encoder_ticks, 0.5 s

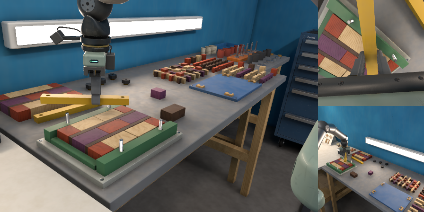R joints -26 46 -2 79 1 54 -22, 600 257 98, 1 0 -100, 71 -70 1, 23. Torso joints 515. Base. Camera 100 683 351, 54 -75 -38, -79 -60 7
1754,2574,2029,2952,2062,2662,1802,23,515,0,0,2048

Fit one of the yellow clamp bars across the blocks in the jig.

1564,2516,1915,3078,2167,2610,2310,0,515,0,0,2048
